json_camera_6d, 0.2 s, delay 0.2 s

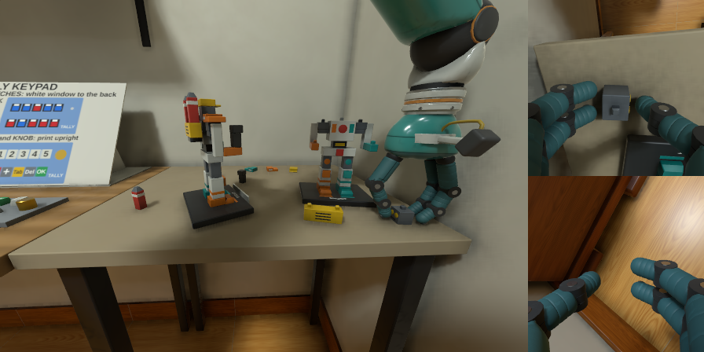R 171 743 -161, -17 92 -35, -57 20 80, 25, tips 0 -22 145, 12 21 147, -12 21 147. L 225 55 287, 0 95 30, -100 -3 9, 33, tips 0 25 146, 12 -24 147, -12 -24 147. Base. Head 16 17. Camera 938, 0 -96 -29
{"right": {"position": [0.171, 0.743, -0.161], "rotation": [-0.806, -0.330, -0.492, -0.569, 0.196, 0.799], "gripper": 0.025, "thumb": [0.000, -0.022, 0.145], "index": [0.012, 0.021, 0.147], "middle": [-0.012, 0.021, 0.147]}, "left": {"position": [0.225, 0.055, 0.287], "rotation": [-0.092, 0.301, -0.949, -0.996, -0.031, 0.087], "gripper": 0.033, "thumb": [0.000, 0.025, 0.146], "index": [0.012, -0.024, 0.147], "middle": [-0.012, -0.024, 0.147]}, "base": [0.000, 0.000, 0.000], "head": [0.283, 0.299]}

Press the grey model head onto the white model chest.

{"right": {"position": [0.171, 0.743, -0.161], "rotation": [-0.805, -0.330, -0.492, -0.569, 0.196, 0.799], "gripper": 0.026, "thumb": [0.000, -0.021, 0.146], "index": [0.012, 0.021, 0.147], "middle": [-0.012, 0.021, 0.147]}, "left": {"position": [0.225, 0.054, 0.287], "rotation": [-0.091, 0.302, -0.949, -0.996, -0.032, 0.086], "gripper": 0.005, "thumb": [0.000, 0.015, 0.146], "index": [0.012, -0.015, 0.147], "middle": [-0.012, -0.015, 0.147]}, "base": [0.000, 0.000, 0.000], "head": [0.282, 0.300]}
